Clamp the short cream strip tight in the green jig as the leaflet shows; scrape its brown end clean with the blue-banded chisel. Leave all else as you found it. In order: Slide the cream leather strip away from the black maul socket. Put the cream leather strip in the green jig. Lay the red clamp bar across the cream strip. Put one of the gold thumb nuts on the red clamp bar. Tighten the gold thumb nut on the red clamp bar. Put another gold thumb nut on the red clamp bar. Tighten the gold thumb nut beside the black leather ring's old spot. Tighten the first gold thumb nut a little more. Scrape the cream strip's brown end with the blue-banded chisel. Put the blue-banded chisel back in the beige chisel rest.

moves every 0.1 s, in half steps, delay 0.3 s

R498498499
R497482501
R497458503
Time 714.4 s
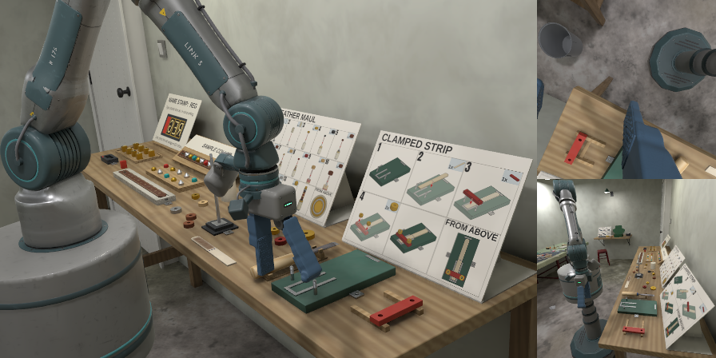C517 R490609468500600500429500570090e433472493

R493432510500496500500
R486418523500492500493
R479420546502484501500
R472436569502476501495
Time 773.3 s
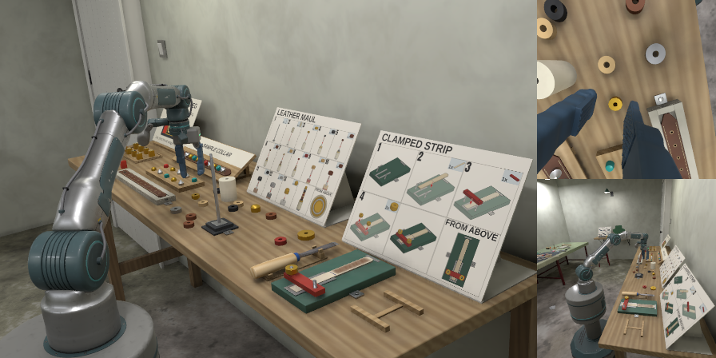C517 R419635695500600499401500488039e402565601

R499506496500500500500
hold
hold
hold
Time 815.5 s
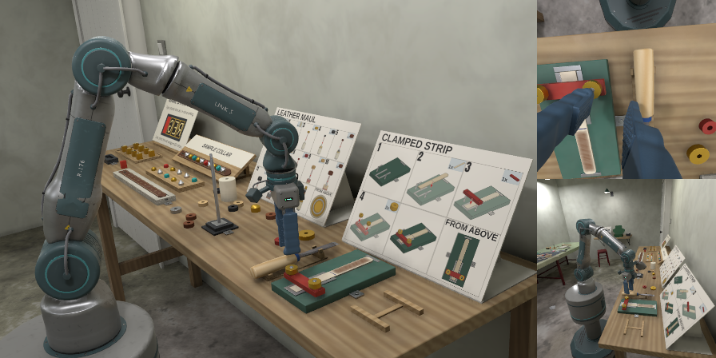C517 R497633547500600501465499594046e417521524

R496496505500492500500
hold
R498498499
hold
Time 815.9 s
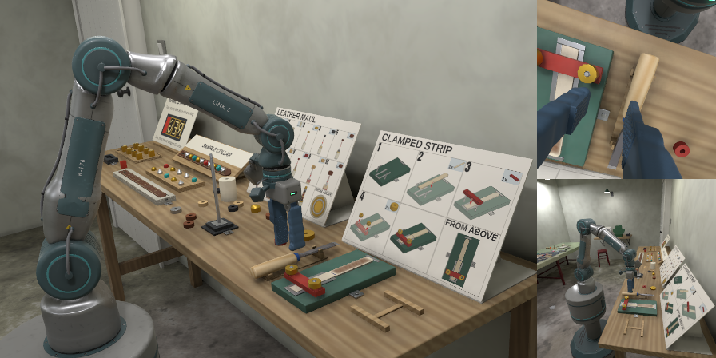C517 R496632550500600500445500583046e416521525

hold
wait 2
R498498499e508494502
Re511488504
Re513484504
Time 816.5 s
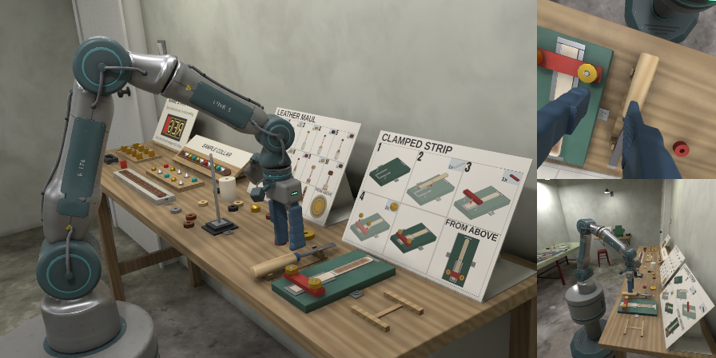C517 R496633549500600500445500584046e417521525

Re513484504
R497500501e515482505
Re517478505
Re519476506
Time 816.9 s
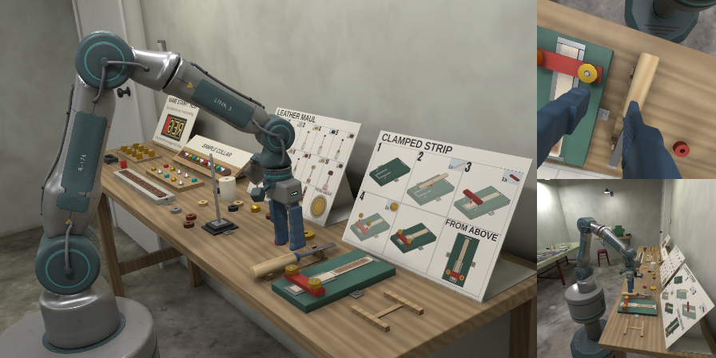C517 R496633549500600500445500584046e419518525

Re521474507
Re523472507
Re525470508
Re525470508
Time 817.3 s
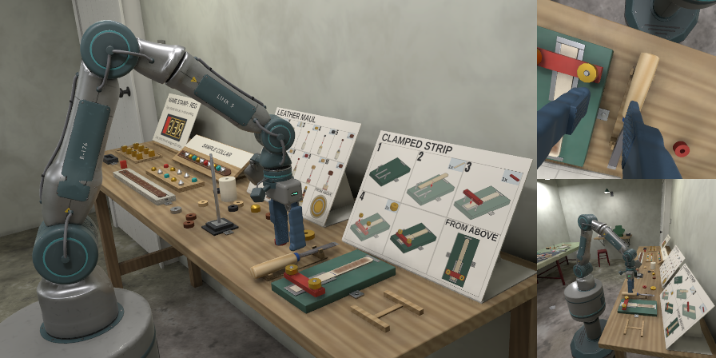C517 R496633550500600500445500584046e422513527

Re525472508
Re525472508
Re527472509
Re527472509
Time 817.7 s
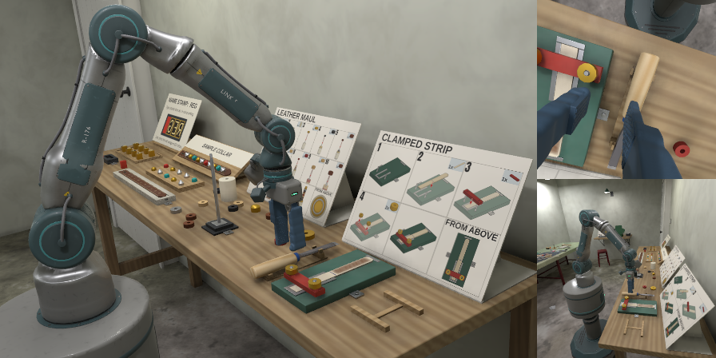C517 R496633550500600500445500584046e427506528

Re527474509
Re527476509
R498496499e527476509
Re529476509
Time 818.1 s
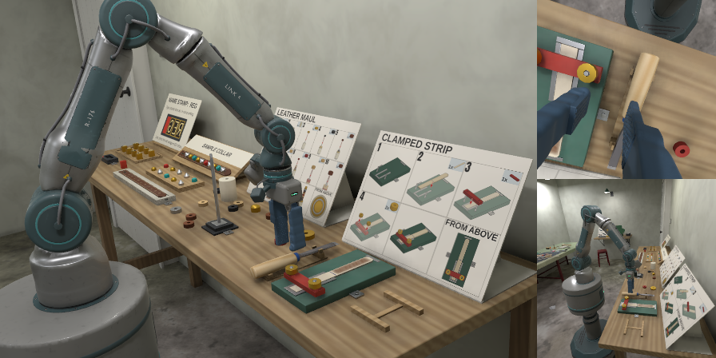C517 R496633550500600500445500584046e432500530

Re529476509
Re529478509
Re529480509
Re529480509
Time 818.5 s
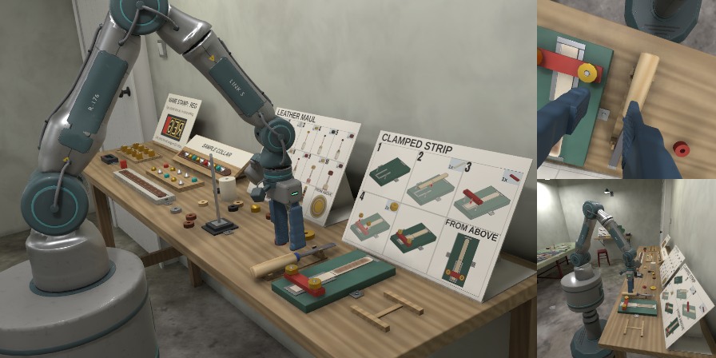C517 R496633550500600500445500584046e438495531

R498496499e525484508
Re519488506
Re515492505
Re511492504
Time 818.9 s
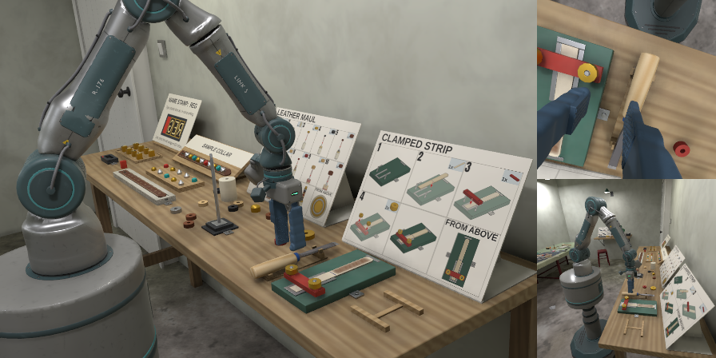C517 R496633549500600500445500584046e444490533

hold
Re505496504
hold
hold
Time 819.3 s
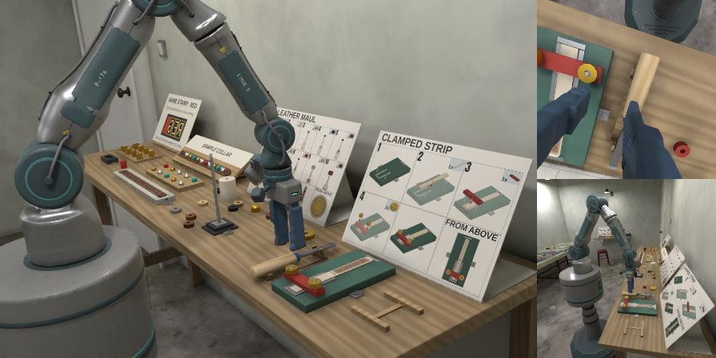C517 R496633549500600500445500584046e446488534

hold
hold
R498494506502498488500
R498496512503498476500
R496496520509496465500
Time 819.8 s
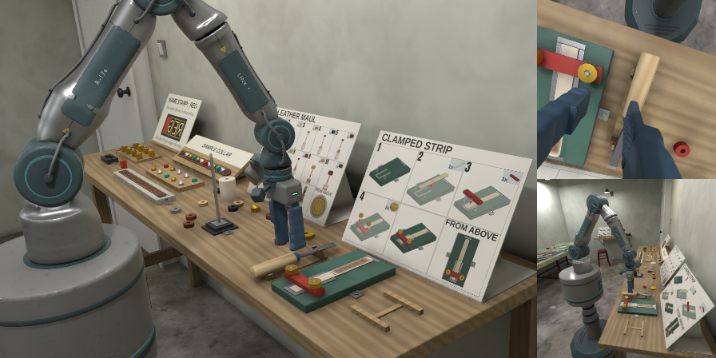C517 R496633549500600500445500584046e446488534

R497496524515496461500
R496494526522498459500
R495496528525498462500
R495500530529500467500
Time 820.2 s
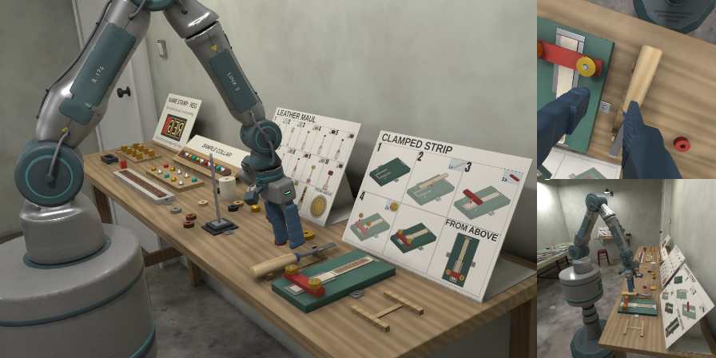C517 R496633553523597507444507582046e441485535

R495506528529500474500
R494514519522500484500
R496518511514502494500
R496512505
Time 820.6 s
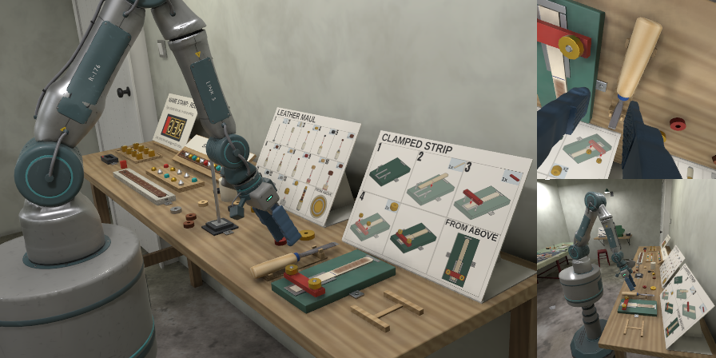C517 R495633559545586525445504584046e443486535

R497504501503500499500
hold
hold
R499514497
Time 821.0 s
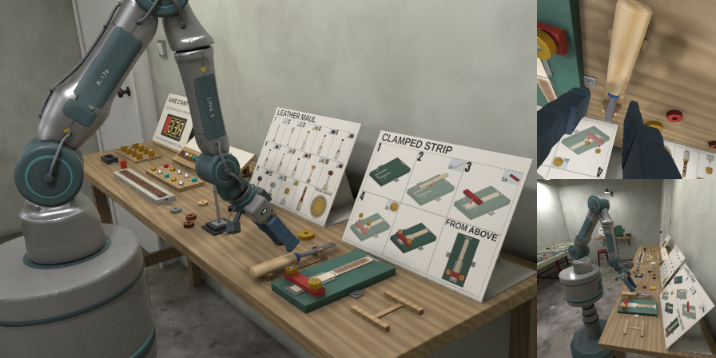C517 R495636561547583530446500584046e447489535

R499532496
R500542494
R498538493
R496530494
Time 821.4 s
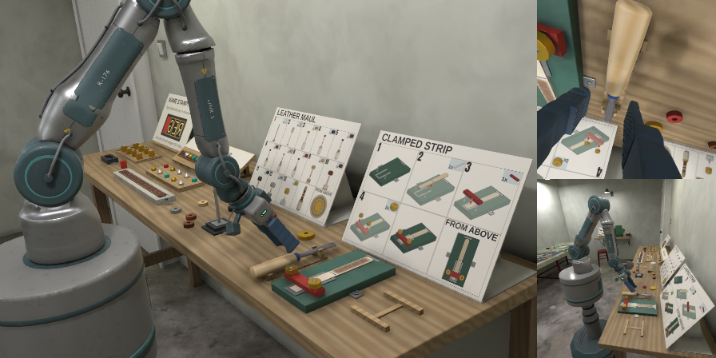C517 R495640560547583531446500584046e451493536

R497520497
R499508497
R499500497500498500472
R499498497
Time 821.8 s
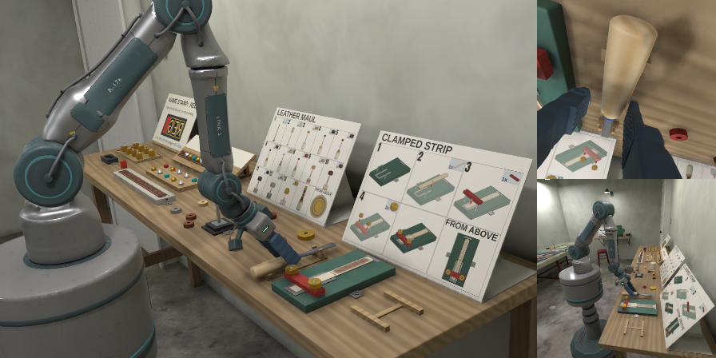C517 R495647559547583531446500584046e458499537

hold
hold
R498494499
R498480499
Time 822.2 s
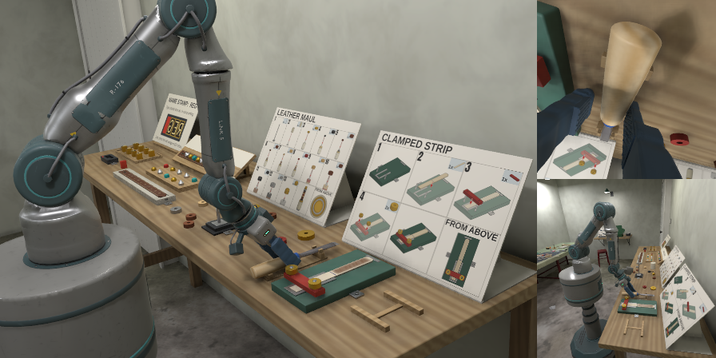C517 R495648559547583531445500583030e458500536

R497460497498500499500
R495440484491500503500
R492428466481500507500
R494430454474498517500
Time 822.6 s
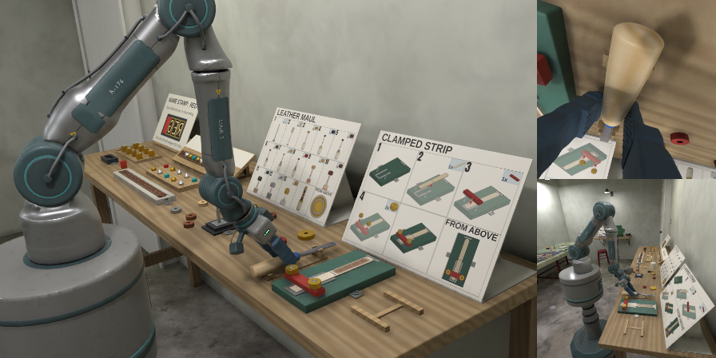C517 R495645559547583531445500584030e455496535

R496438448467498525500
R499440449464500533500
R501440456466500535500
R508438456467500538500
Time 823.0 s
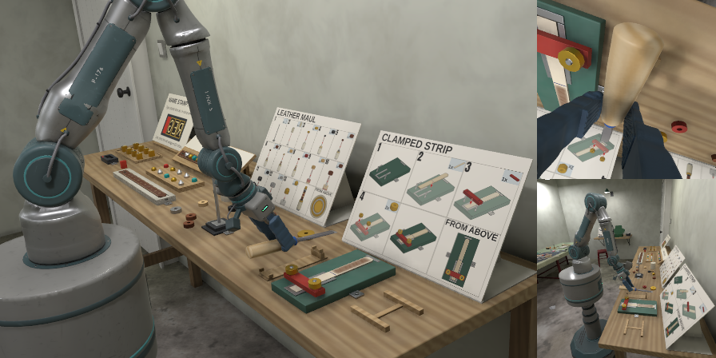C517 R495630549537592515444509582030e438482530

R513438458468502540500
R518440464470504543500
R523444467470506547500
R529446469473508550500
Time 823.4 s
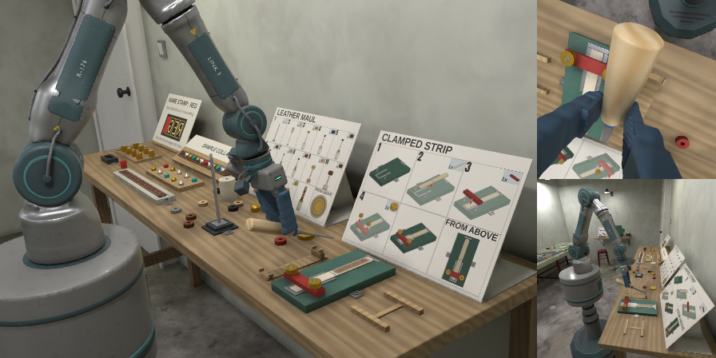C517 R496619541514599495441513580030e433479529

R536452472475510551500
R542468474479512554500
R545488477481512553500
R532514485488508538500
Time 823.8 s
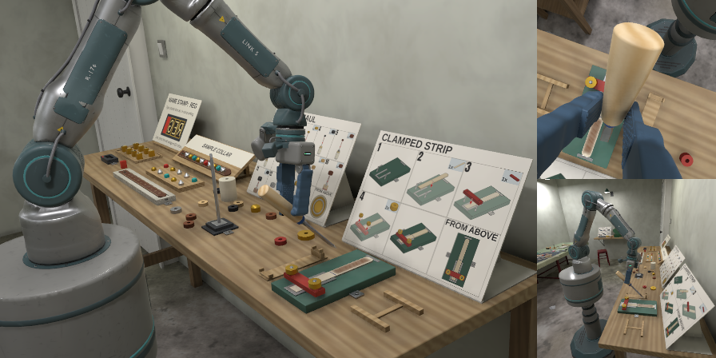C517 R503606534475593473442507581030e446488531

R511530493493504517500
R497522497497500503500
hold
hold
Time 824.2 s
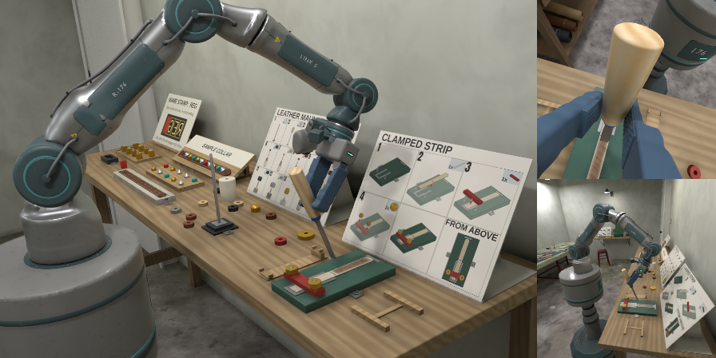C517 R510607531449580468446499584030e464506533

hold
hold
hold
R496500501
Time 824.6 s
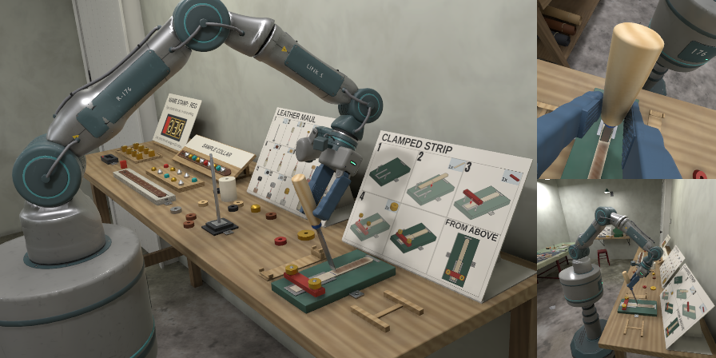C517 R510609531449579467446500584030e465506533

R496504501
R494506500
R496504501
R496504501
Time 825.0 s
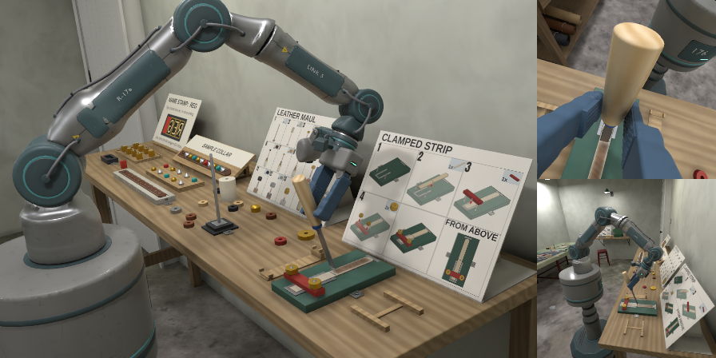C517 R510610531449579467446500584030e465506533

R498504499
R501504503
R510504507
R522504516
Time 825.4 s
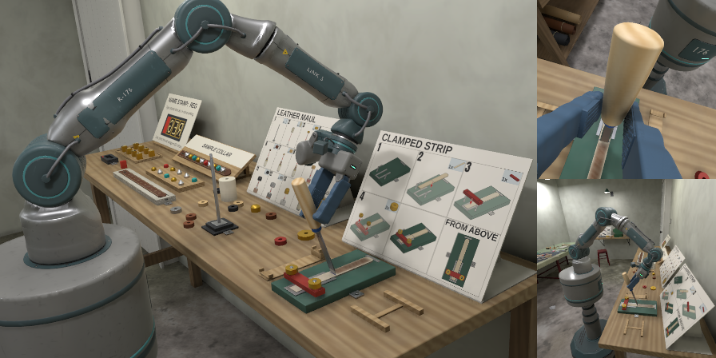C517 R509611531449579467446500584030e465507534

R534506524
R540508527503498499500
R540508527
R538508527
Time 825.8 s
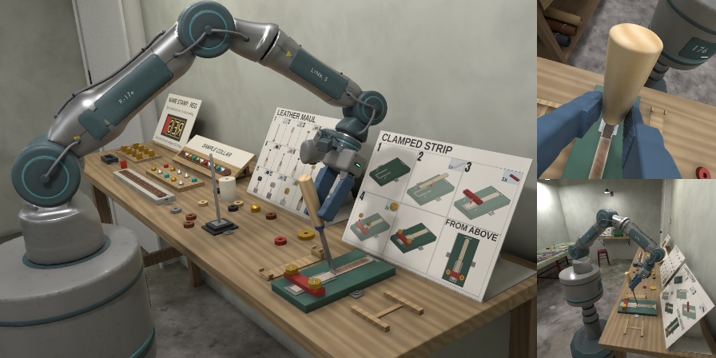C517 R514610533448579466446501584030e468511535

R536506526
R536504526
R536502526
R533500523
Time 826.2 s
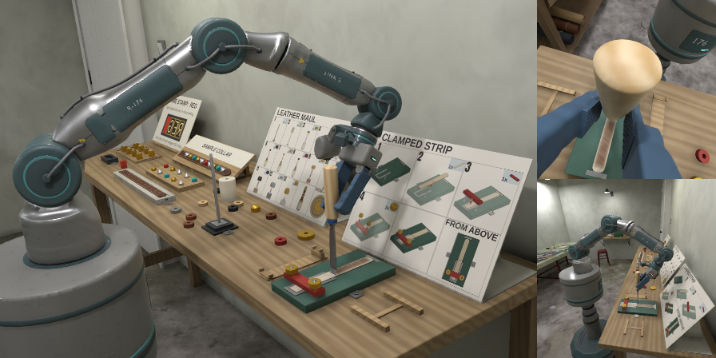C517 R523610539449579466446501584030e472520538

R524500518
R513500511
hold
hold
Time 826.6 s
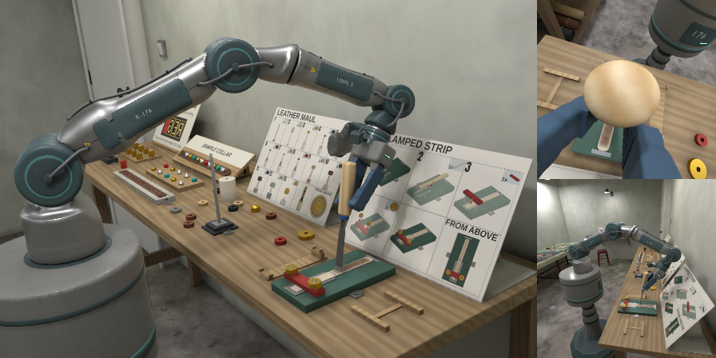C517 R531611544449579466446500584029e476530541

hold
R489484494
R475474486
R450476472
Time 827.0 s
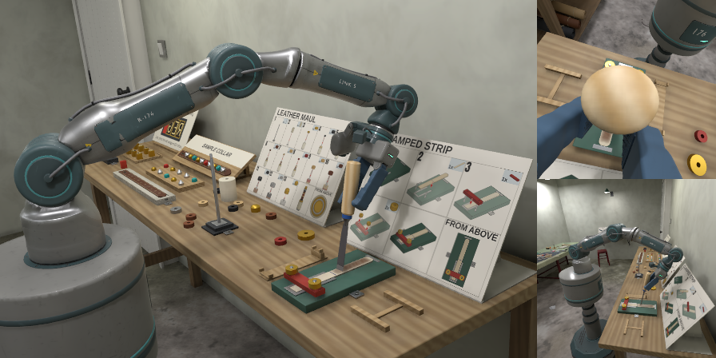C517 R531611545449579466446500584029e477531541

R431492459
R424500455
R430502457502502501500
R445504468
